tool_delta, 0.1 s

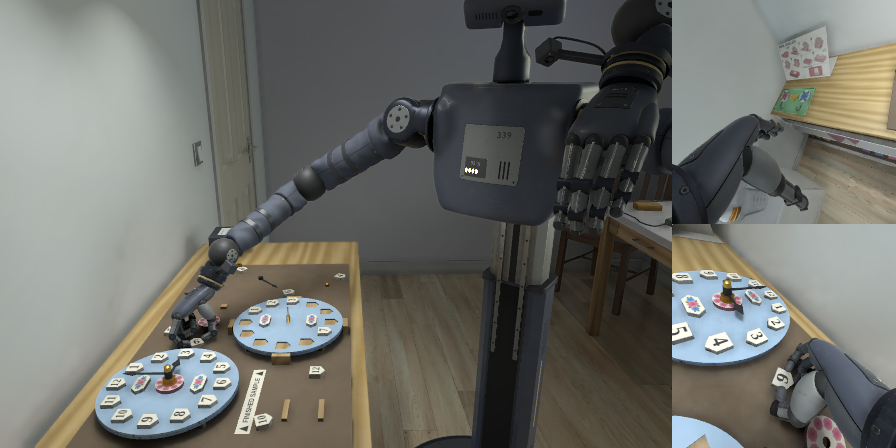R -334 592 959, 15 96 -26, -86 0 -50, 13, tips 18 27 107, 18 66 108, 6 44 67, -9 40 60, -21 40 54. L 274 151 514, 0 100 0, 66 0 75, 96, tips 15 12 123, 21 -106 124, 4 -106 125, -12 -107 122, -28 -104 102. Base. Camera 607, -1 30 95, 100 2 0

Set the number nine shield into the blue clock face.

R505498490501500495487t500506497i501494498m500500498r500500498l500500498 L500500500 B500500500
